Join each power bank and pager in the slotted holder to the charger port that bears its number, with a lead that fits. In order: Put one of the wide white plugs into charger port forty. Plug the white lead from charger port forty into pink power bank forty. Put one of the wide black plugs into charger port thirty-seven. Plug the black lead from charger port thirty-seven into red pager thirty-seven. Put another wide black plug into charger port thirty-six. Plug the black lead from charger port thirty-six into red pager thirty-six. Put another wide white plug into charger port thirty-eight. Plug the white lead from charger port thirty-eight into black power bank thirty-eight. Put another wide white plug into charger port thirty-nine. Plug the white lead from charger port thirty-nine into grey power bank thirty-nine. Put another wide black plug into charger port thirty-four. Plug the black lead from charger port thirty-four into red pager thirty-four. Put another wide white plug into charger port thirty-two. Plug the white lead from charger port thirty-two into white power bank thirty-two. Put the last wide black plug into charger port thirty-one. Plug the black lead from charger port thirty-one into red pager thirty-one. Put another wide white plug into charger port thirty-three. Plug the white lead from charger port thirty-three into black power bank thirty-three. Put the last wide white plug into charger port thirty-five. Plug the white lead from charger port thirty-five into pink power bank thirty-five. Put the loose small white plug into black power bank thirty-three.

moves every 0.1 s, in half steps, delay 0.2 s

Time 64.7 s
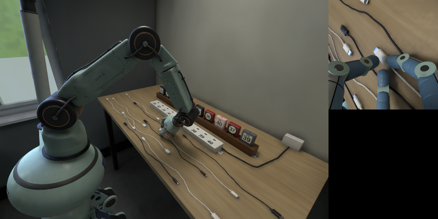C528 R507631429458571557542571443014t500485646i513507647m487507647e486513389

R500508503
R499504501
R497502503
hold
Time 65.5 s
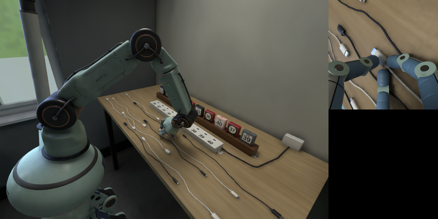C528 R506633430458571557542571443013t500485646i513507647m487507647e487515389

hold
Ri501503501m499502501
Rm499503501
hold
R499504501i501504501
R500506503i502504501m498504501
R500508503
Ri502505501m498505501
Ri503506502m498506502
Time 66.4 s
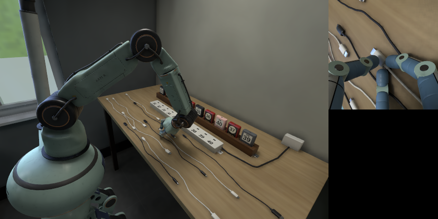C528 R506634430458571557542571443012t500485646i512505646m487505646e487515390

hold
Ri503507503m498507503
Rt500505500i498502502m503502502
R499508501i498501501m503501501
Rt500505500i497500501m504500501
Rt500505500i496500501m505500501
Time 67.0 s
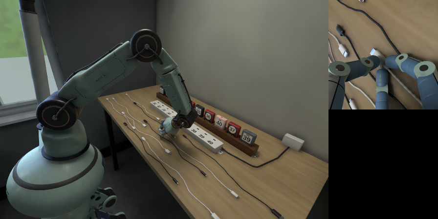C528 R506634430458571557542571443009t500487646i511505646m488504646e487515390

R497506503t500505500
Rt500505500i496500501m505500501
Rt500505497i494499497m506499497
Rt500508496i491498496m510497495
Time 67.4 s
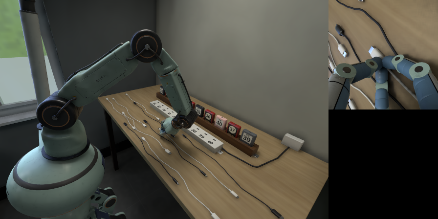C528 R506634430458571557542571443000t500492647i509502647m492501647e487515390

Ri490497495
hold
R497508503
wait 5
R497504503
R497496503
R499488501
R499482501
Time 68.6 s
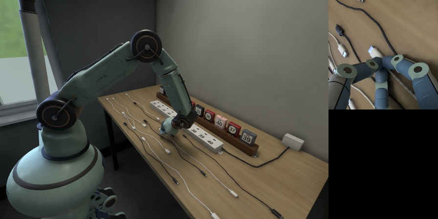C528 R506634430458571557542571443000t500492647i508502646m492501647e487515390

R500472500
R500462500
R500456500
R500450500
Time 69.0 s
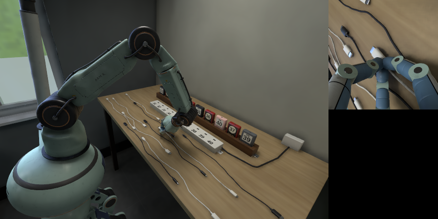C528 R505629431458571557542571443000t500493647i507503646m493503647e484511389

R500458500
R500480500
hold
hold
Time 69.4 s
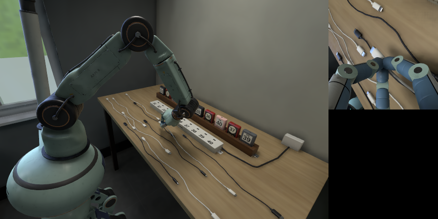C528 R505620431459571557542570443000t500493647i507503646m493503647e480506388

hold
R510488487498490487500
R520476474496482476500
R522470469496478470500
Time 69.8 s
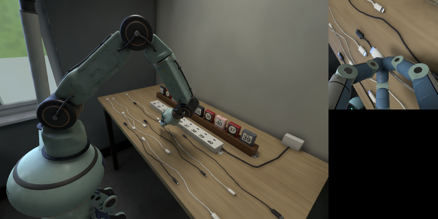C528 R506620430458571557543570443000t500493647i507503646m493503647e479505388

R521474470494476469500
R521474470494476469500
R522472472494478469500
R524474473494478469500
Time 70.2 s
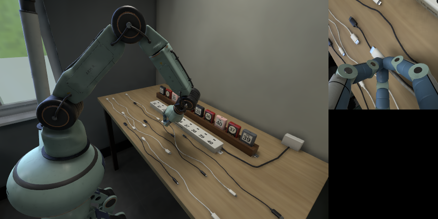C528 R510615424466580549563558449000t500493647i507503646m493503647e474500387

R524476473496478470500
R525478474494478472500
R528480477493478470500
R531480477494476469500
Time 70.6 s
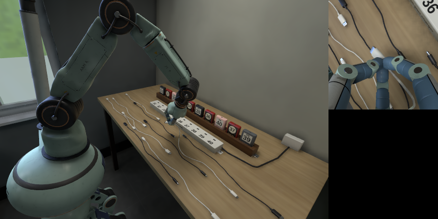C528 R515609418478589541582539459000t500493647i507503646m493503647e467494385

R530484479496478470500
R531486480496478470500
R534486480494478469500
R534486480494478469500
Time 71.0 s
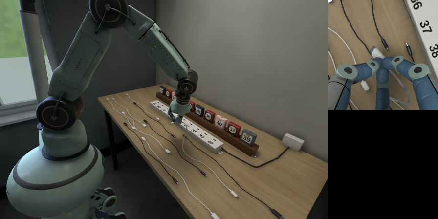C528 R523605412494594534596515475000t500493647i507503647m493503647e461490384

R535488481494478469500
R537490483494478469500
R535492484494478472500
R535492484496478470500
